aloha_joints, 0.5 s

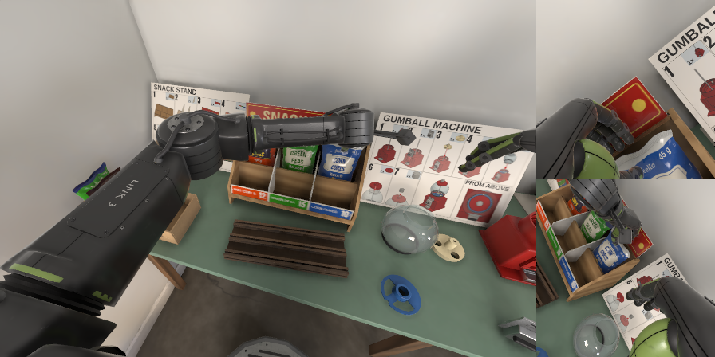R joints 111 85 -77 120 -77 81 -168, 377 -323 337, 0 1 -100, 89 46 0, 96, tips 15 -12 123, 21 106 124, 4 106 125, -13 107 122, -28 104 102. L joints 92 -4 -92 68 36 -68 78, 633 -132 228, 37 -4 -93, -92 12 -37, 27, tips 15 -26 124, 21 -68 125, 4 -67 125, -12 -68 122, -27 -70 109. Torso joints 460. Base. Head 9 45. Camera 103 9 582, 70 11 -71, 16 -99 0
[1.607, -0.067, -1.614, 1.192, 0.629, -1.184, 1.354, 0.28, 0.015, -0.026, 0.124, 0.021, -0.068, 0.125, 0.004, -0.067, 0.125, -0.012, -0.068, 0.122, -0.027, -0.070, 0.109, 1.935, 1.487, -1.339, 2.093, -1.347, 1.421, -2.935, 1.00, 0.015, -0.012, 0.123, 0.021, 0.106, 0.124, 0.004, 0.106, 0.125, -0.013, 0.107, 0.122, -0.028, 0.104, 0.102, 0.460, 0.000, 0.000, 0.000, 0.158, 0.787]

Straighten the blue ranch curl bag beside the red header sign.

[1.582, -0.066, -1.624, 1.198, 0.602, -1.180, 1.374, 0.28, 0.015, -0.025, 0.124, 0.021, -0.068, 0.125, 0.004, -0.068, 0.125, -0.012, -0.068, 0.122, -0.027, -0.069, 0.109, 1.935, 1.487, -1.339, 2.093, -1.347, 1.421, -2.935, 1.00, 0.015, -0.012, 0.123, 0.021, 0.106, 0.124, 0.004, 0.106, 0.125, -0.013, 0.107, 0.122, -0.028, 0.104, 0.102, 0.460, 0.000, 0.000, 0.000, 0.157, 0.787]
